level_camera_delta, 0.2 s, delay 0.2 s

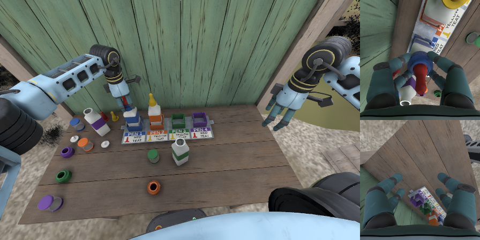R 329 375 305, -1 100 0, -49 0 -87, 67, tips 19 -42 131, 19 42 131, -19 42 131, -19 -42 131. L -240 443 430, 0 100 0, 43 0 -90, 28, tips 23 20 130, 19 -24 131, -19 -20 130, -19 23 131. Base. Camera 615, 0 79 61, 100 0 0

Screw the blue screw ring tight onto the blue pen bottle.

R500500500500500500501t500499500i500500500m500500500r500500500 L500499499500505500503t500502500i500498500m500498500r500502500 B500500500
